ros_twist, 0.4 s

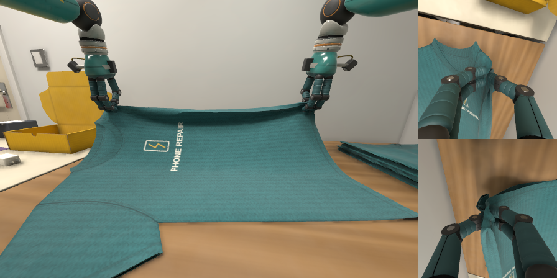R 663 -309 161, 22 0 -98, -97 9 -22, 0, tips 0 -5 142, 12 8 145, -12 8 145. L 675 306 159, 22 0 -98, 98 -2 22, 0, tips 0 8 143, 12 -9 145, -12 -8 144. Base. Head 0 15. Camera 193 0 184, 97 0 -26, 0 -100 0

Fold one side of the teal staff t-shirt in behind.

right_twist: {linear: {x: -0.005, y: -0.003, z: 0.116}, angular: {x: 0.00, y: -0.31, z: -0.03}}
right_gripper: {position: 0.000}
right_thumb: {thumb_x: 0.000, thumb_y: 0.000, thumb_z: 0.000}
right_index: {index_x: 0.000, index_y: 0.000, index_z: 0.000}
right_middle: {middle_x: 0.000, middle_y: 0.000, middle_z: 0.000}
left_twist: {linear: {x: 0.014, y: -0.002, z: 0.117}, angular: {x: -0.02, y: -0.31, z: -0.03}}
left_gripper: {position: 0.000}
left_thumb: {thumb_x: 0.000, thumb_y: 0.000, thumb_z: 0.000}
left_index: {index_x: 0.000, index_y: 0.000, index_z: 0.000}
left_middle: {middle_x: 0.000, middle_y: 0.000, middle_z: 0.000}
cmd_vel: {linear: {x: 0.000, y: 0.000}, angular: {z: 0.000}}
head: {pan: 0.00, tilt: 0.00}
